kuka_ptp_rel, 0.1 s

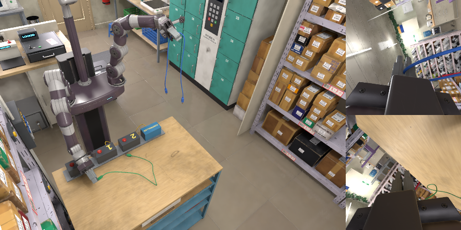R joints 18 32 77 60 -26 -46 133, 539 -270 109, 83 7 -56, -49 57 -66, 7. L joints 25 17 -17 78 -95 -44 -19, 579 262 867, 94 -31 9, 24 46 -86, 7. Torso joints 872. Base. Camera 1327 -432 1358, -52 49 -70, 65 76 5

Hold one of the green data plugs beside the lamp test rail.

R: GRIP(0.0)
L: GRIP(0.1)
